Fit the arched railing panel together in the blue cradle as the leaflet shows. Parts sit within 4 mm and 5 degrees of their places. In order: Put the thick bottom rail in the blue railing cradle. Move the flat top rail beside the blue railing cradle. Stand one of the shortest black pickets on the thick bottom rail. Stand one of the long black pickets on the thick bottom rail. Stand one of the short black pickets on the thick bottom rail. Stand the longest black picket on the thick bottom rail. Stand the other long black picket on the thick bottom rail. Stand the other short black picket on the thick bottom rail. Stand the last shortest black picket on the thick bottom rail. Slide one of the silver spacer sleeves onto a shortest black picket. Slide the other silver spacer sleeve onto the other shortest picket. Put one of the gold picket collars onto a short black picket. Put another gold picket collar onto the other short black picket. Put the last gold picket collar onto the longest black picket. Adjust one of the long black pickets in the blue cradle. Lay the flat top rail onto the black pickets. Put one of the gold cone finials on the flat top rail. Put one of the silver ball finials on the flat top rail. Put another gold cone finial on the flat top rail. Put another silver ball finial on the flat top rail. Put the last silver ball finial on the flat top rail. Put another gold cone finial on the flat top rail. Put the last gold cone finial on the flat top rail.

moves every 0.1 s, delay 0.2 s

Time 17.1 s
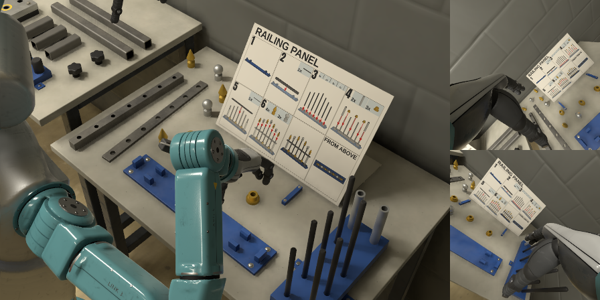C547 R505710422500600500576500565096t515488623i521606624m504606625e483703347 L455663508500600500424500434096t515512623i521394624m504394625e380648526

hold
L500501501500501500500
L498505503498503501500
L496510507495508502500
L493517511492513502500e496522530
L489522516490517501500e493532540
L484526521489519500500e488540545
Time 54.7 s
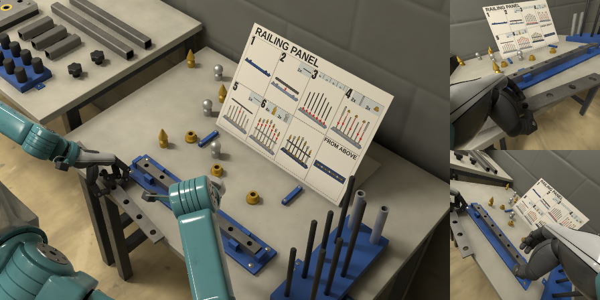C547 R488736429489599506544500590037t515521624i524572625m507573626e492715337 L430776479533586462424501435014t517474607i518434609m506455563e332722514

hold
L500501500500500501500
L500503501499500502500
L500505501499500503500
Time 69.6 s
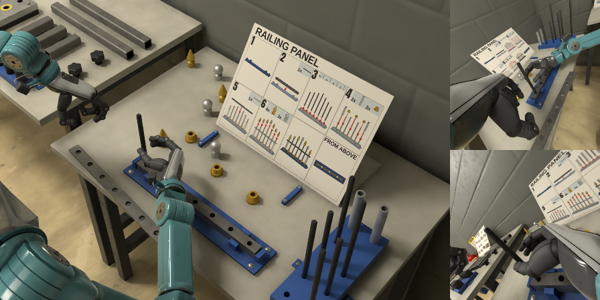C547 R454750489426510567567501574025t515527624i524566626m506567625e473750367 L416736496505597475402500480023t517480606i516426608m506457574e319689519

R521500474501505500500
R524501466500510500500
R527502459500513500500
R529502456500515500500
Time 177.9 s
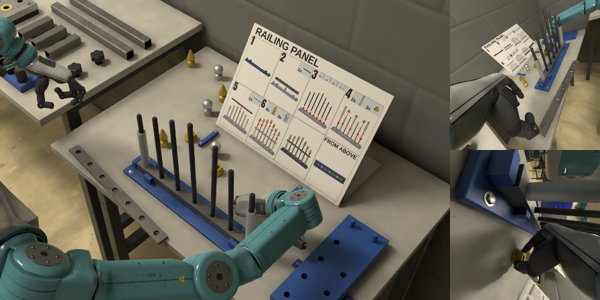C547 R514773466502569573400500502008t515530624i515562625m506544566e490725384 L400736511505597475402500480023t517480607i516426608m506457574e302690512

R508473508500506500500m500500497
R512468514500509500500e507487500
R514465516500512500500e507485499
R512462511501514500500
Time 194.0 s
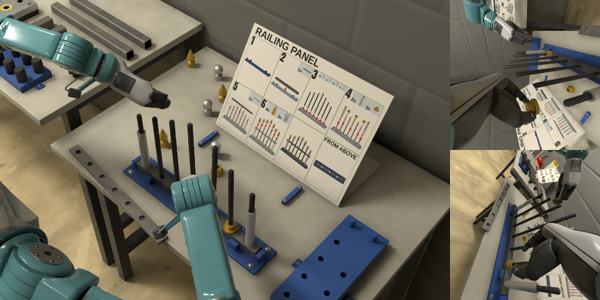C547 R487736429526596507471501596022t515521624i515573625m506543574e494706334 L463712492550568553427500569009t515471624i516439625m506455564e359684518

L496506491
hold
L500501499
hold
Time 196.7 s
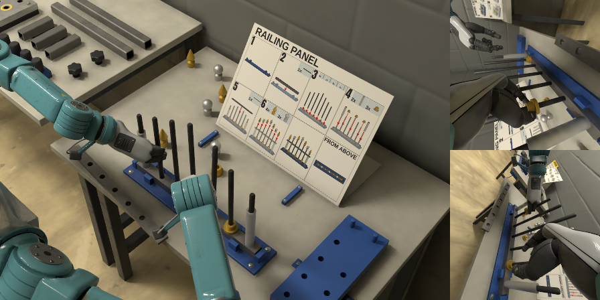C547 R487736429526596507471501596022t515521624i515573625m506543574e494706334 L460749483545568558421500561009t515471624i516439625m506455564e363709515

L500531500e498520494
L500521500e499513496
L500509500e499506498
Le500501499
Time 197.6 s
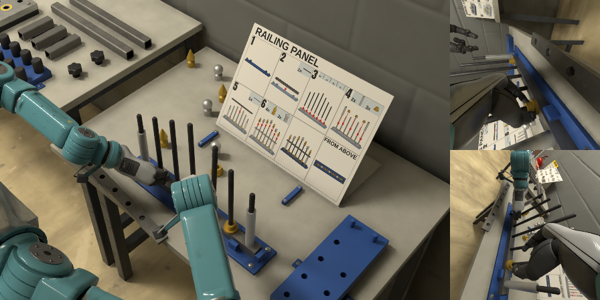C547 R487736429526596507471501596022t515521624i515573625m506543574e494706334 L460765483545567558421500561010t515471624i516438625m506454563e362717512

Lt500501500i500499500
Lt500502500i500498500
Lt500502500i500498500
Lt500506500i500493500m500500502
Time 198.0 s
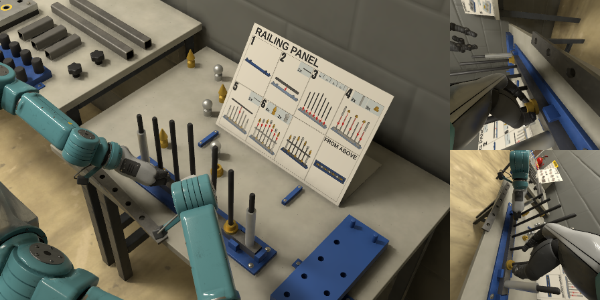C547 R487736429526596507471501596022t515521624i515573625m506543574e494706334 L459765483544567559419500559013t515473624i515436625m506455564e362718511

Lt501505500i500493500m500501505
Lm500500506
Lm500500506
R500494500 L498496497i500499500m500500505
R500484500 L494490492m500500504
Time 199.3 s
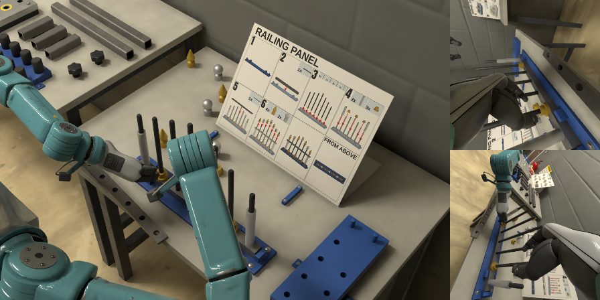C547 R487707429525596508471500596022t515521624i515573625m506543574e499699346 L451753477541570558418501557021t515478624i515428625m506456574e361712514

R500478500 L472462521488489507500
L472461521487489506500
L471461520487488506500
R500500500 L469462519487488505500e468471504
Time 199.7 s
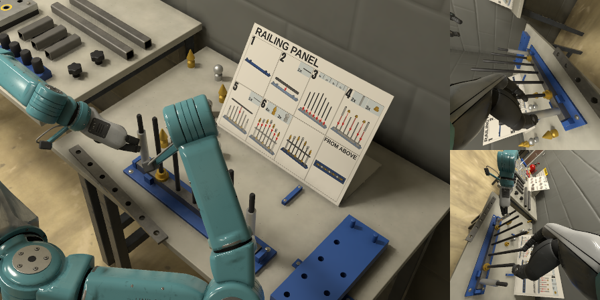C547 R487691429525596507471500596022t515521624i515573625m506543574e501693355 L439736486524583550410500543021t515478624i515428625m506456574e349698520

L468464517488489505500e467475502
L467466515488490504500
L470472512490492503500
L477480509492494502500
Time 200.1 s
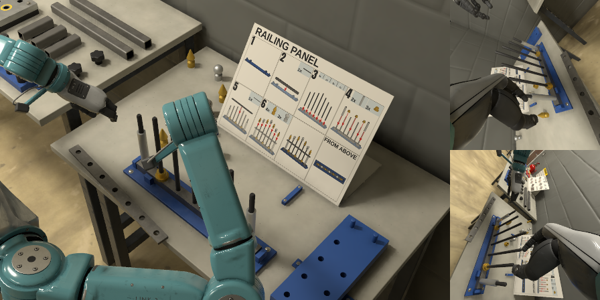C547 R487691429525596507471500596022t515521624i515573625m506543574e501692354 L425721493511592536404501528021t515478624i515428625m506456574e335688521

L486488505495496502500
L494495503
L499499501
hold
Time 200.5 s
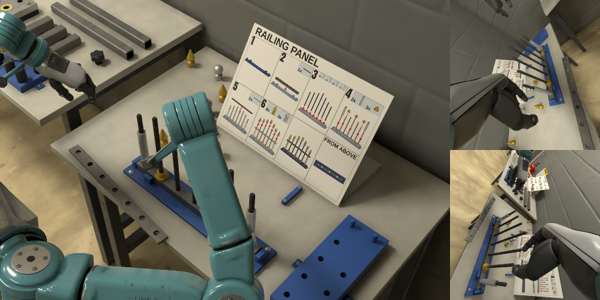C547 R487691429525596507471500596022t515521624i515573625m506543574e501692354 L416713495506596528402500521021t515478624i515428625m506456574e328686520

hold
B504500500
B514500500
B529500499
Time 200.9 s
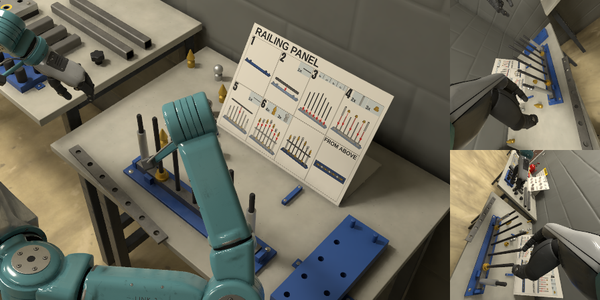C547 R487691429526596507471500596022t515521624i515573625m506543574e501692355 L417713496506596528402500521021t515478624i515428625m506456574e329686521

B543499499
B552499499
B557499499
B556499498
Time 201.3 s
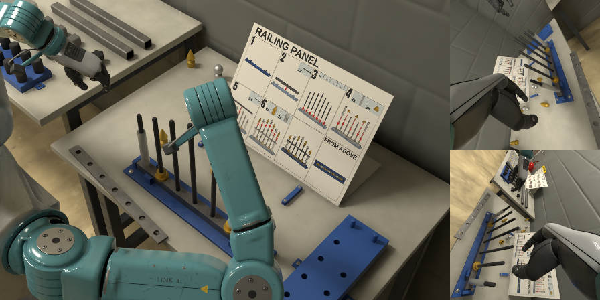C547 R499691441525596507471500596022t515521624i515573625m506543574e513692367 L429713508506596528402500521021t515478624i515428625m506456574e341686533

B552499499
B543500499
B530500499
B515500500
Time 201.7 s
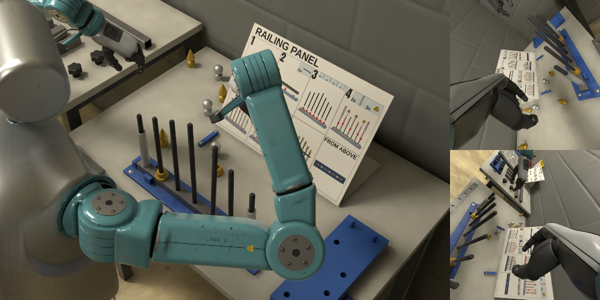C547 R516691458525596507472500596022t515521624i515573625m506543574e529692383 L446714525506596528402500521021t515478624i515428625m506456574e357686550

hold
hold
hold
hold
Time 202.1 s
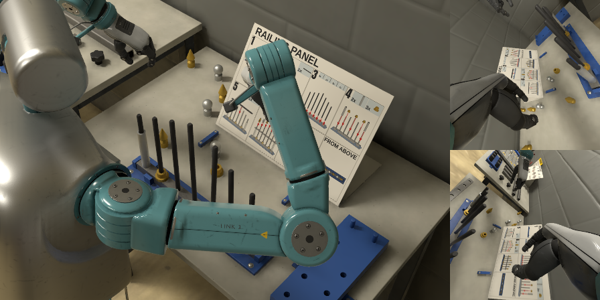C547 R518691460525596507471500596022t515521624i515573625m506543574e531692385 L448713527506596528402500522021t515478624i515428625m506456574e360686553

hold
hold
R501501499 L501501499
R505507496499501502500 L506507496497501501500
R511514491499502505500 L513514492493502502500
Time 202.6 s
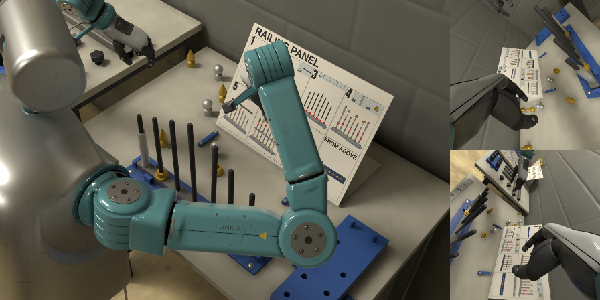C547 R518691460525596507472500596022t515521624i515573625m506543574e531692385 L448713527506596528402500521021t515478624i515428625m506456574e360686552

R520524484498505508500 L523523487488503503500
R526532479497509511500 L530530483484504504500
R528537477498511512500 L533534481482505504500
R527536478498511512500 L534536480482505504500
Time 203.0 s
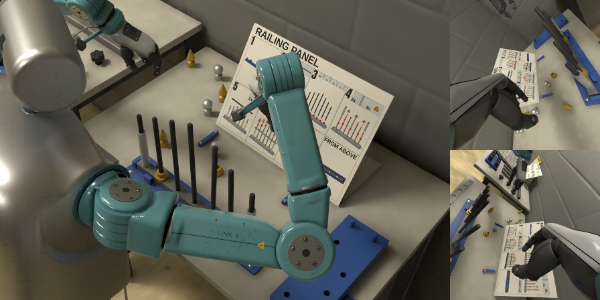C547 R524698455517598504477500597022t515521624i515573625m506543574e529696374 L454721522503599515403500525021t515478624i515428625m506456574e369691553

R522528482498509509500 L534536480483504504500
R516519487499507506500 L535536480483504505500
R509510493500503503500 L534536481483505506500
R503503498500501501500 L534536480483505506500e537525485
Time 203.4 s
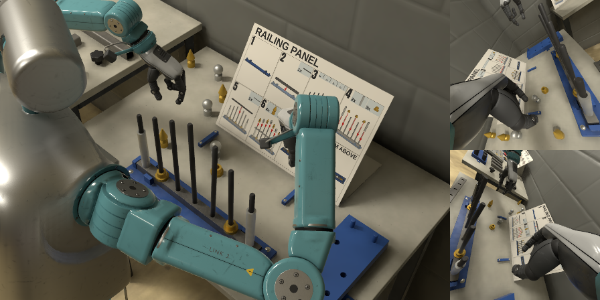C547 R533712446502600500491500600022t515521624i515573625m506543574e523697361 L468735513496599490405500531021t515478624i515428625m506456574e383702551

L535536480483504505500e538525481
L534536481483504506500
L533537481483504506500
L531536482485504506500
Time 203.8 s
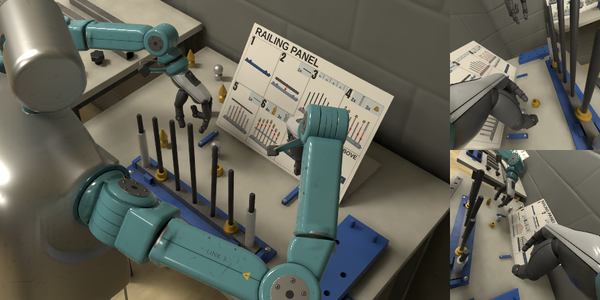C547 R534713445501600500493500600022t515521624i515573625m506543574e523697360 L482750504485593466407499538021t515478624i515428625m506456574e400713542

L523531487489503504500
L514524492493501503500
L507514497
hold
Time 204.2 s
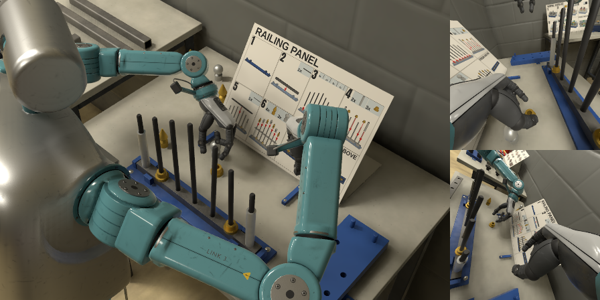C547 R534713445501600500493500600022t515521624i515573625m506543574e523697360 L493764496476583449410500543021t515478624i515428625m506456574e414721530

hold
hold
hold
R500501499
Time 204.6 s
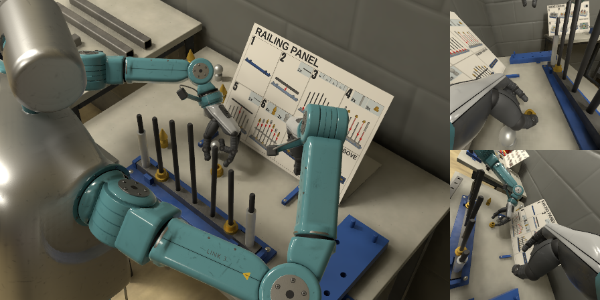C547 R534713445501600500493500600022t515521624i515573625m506543574e523697360 L494766496475582448410500543021t515478624i515428625m506456574e415721529

L499500500
hold
hold
hold
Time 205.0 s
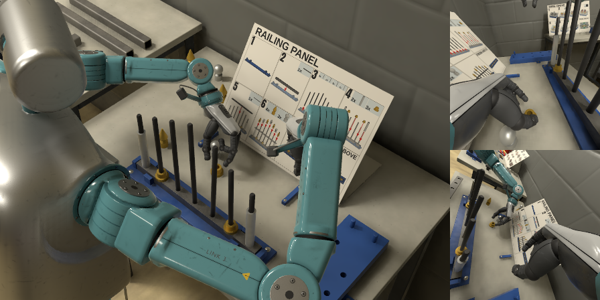C547 R534713445501600500493500600022t515521624i515573625m506543574e523696359 L494766496475582448410500543021t515478624i515428625m506456574e415721529

L500508500
L500515500
L500518500500501500500
L501516500
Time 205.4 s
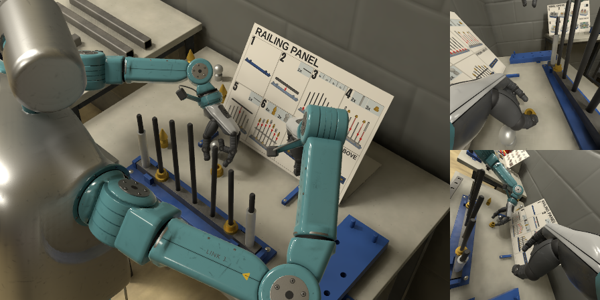C547 R534713445501600500493500600022t515521624i515573625m506543574e523696359 L494768496475582448410500543021t515478624i515428625m506456574e415722528

L500510499
hold
hold
hold
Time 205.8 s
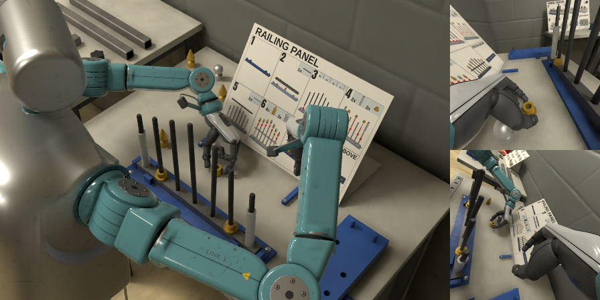C547 R534713445501600500493500600022t515521624i515573625m506543574e523696359 L494773495475582448410500544021t515478624i515428625m506456574e416724526

hold
Lt500496500i500504500
L501500501
Lt500496500i500504500
Lt500497500i500504500
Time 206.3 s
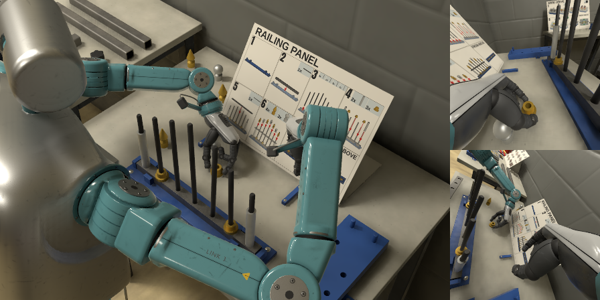C547 R534713445501600500493500600022t515521624i515573625m506543574e523696359 L494774496475582449410500544017t516476624i516431625m506456574e416724526

Lt500497500i500504500
Lt500497500i500504500
Lt500497500i500504500
Lt499496500i499500500
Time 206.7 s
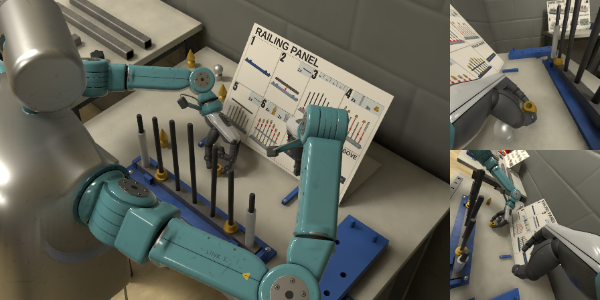C547 R534713445501600500493500600022t515521624i515573625m506543574e523696359 L494773496475582449410500544012t516473624i516434625m506456574e416724526

Lt500498499i500503499
Lt500494498i501507498m500500498
Lt501490497i502512496m500500497
Li502511497m500500497
Lt501490497m500500497
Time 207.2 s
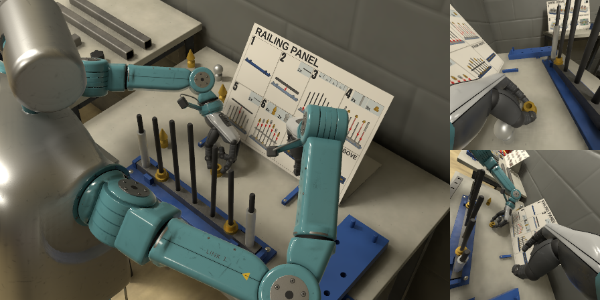C547 R534713445501600500493500600022t515521624i515573625m506543574e523696359 L494773496475582449410500544010t515471624i515436625m507456573e416724526

Lm500500497
Lm500500497
Lm500500497
hold
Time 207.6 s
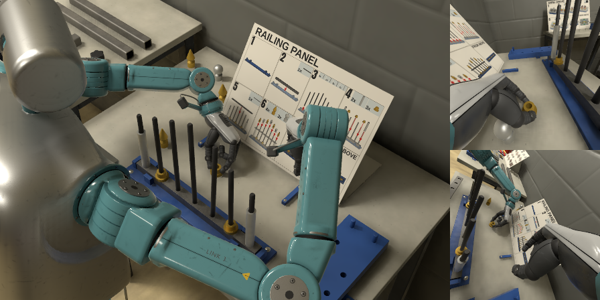C547 R534713445501600500493500600022t515521624i515573625m506543574e523696359 L494774496475582449410500544009t516470624i516437625m507456569e416724526

Lt501490498i501510497m500500497
hold
Lm500500497
hold
hold
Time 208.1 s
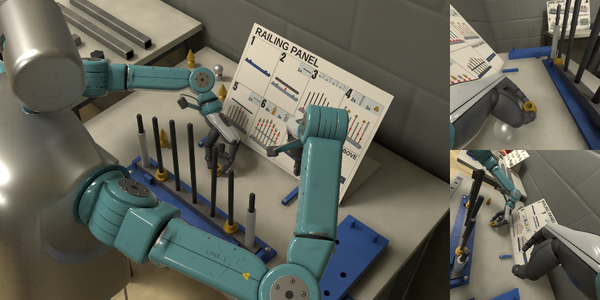C547 R534713445501600500493500600022t515521624i515573625m506543574e523696359 L494774496475582449410500544009t516471624i516437625m507456565e416724526

L500492500
L500483500
L501471499500501500500e500486509
L503462496499503500500e505481507
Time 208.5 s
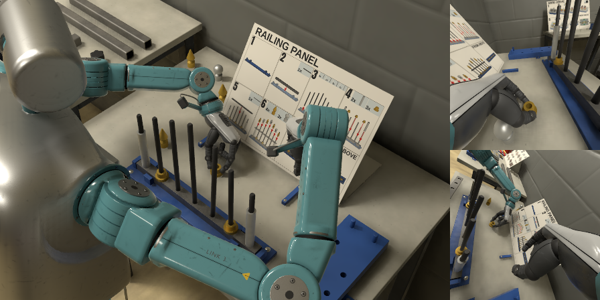C547 R534713445501600500493500600022t515521624i515573625m506543574e523696359 L494771496475582449410500544009t516470624i516437625m507456563e415723527

L507453492499507500500e513475502
L510448489500510500500e521471495
L509445487500510500500e523469491
L507444486500510500500e521467489
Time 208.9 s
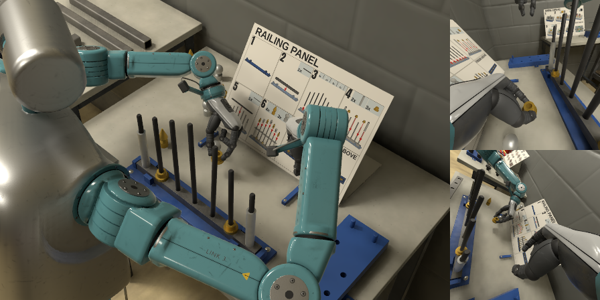C547 R534713445501600500493500600022t515521624i515573625m506543574e523697360 L496755493472582450413500550009t516470624i516437625m507456563e420713528

L503444485500509500500e517462493
L501445485500509500500e513457494
R500500500 L498445486500508500500e509455495
L495446484500507500500e506457495
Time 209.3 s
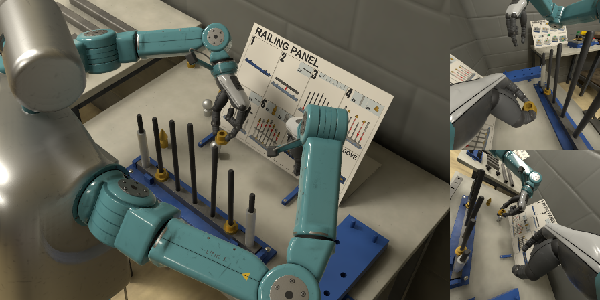C547 R534713445501600500493500600022t515521624i515573625m506543574e523696359 L498731488465582455421500561009t516470624i516437625m507456563e427697525

L490448480500506501500e502464497
L485452476500507501500e498472498
L479457472499507500500e495481503
L474464469499506500500
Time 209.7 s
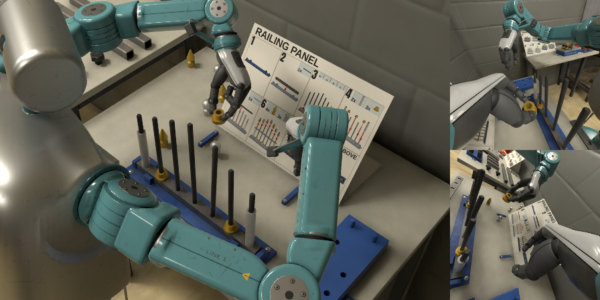C547 R534713445501600500493500600022t515521624i515573625m506543574e523696359 L495709480460582459427500569009t516470624i516437625m507456563e428682523

L474475470500505500500
L478485474500504500500
L485497482499503500500
L492506491
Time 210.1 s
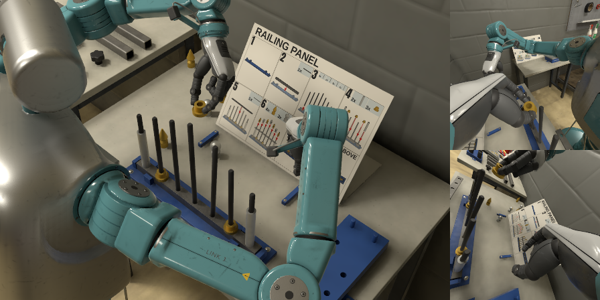C547 R534713445501600500493500600022t515521624i515573625m506543574e523696359 L484696468457582463434500575009t516470624i516437625m507456563e425677526

L497507497
hold
hold
hold
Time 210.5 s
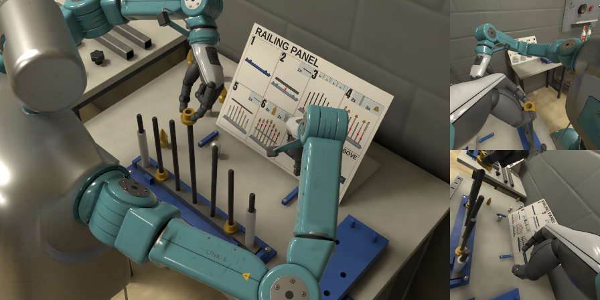C547 R534713445501600500493500600022t515521624i515573625m506543574e523696359 L481697465457582463435500576009t516470624i516437625m507456563e425679527

L501502500
L501505499
L501509499
L501511500
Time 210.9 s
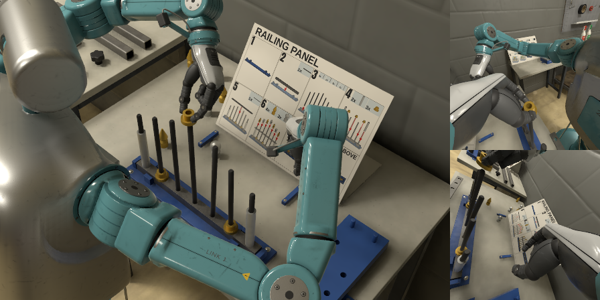C547 R534713445501600500493500600022t515521624i515573625m506543574e523696359 L481698464457582463435500576009t516470624i516437625m507456563e425680527

hold
L500502500
hold
hold
